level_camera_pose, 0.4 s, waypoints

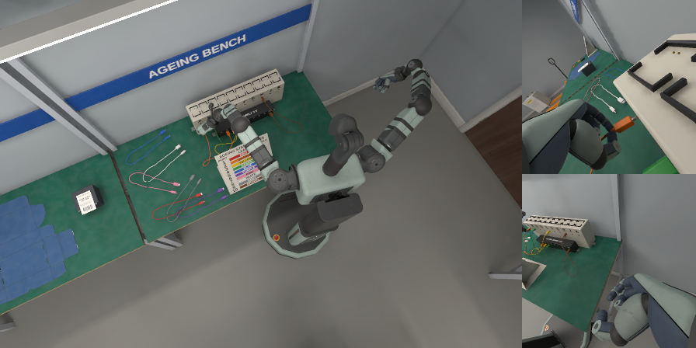R 636 1377 883, -45 60 -66, -38 54 75, 10, tips 14 23 91, 14 55 91, 6 37 62, -8 34 56. L -291 1601 755, -13 98 17, 84 1 55, 0, tips 14 -31 90, 16 -44 91, 6 -37 53, -8 -36 47. Base. Camera 2523, 2 95 30, 100 -2 0
R659844471455560434462554575010t500500500i500500500m500500500r500500500 L427900439487598517584501555000t500500500i500500500m500500500r500500500 B500500500

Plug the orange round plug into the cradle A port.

Rt500499500 L427900441487598517584501555000t502491495i502509494
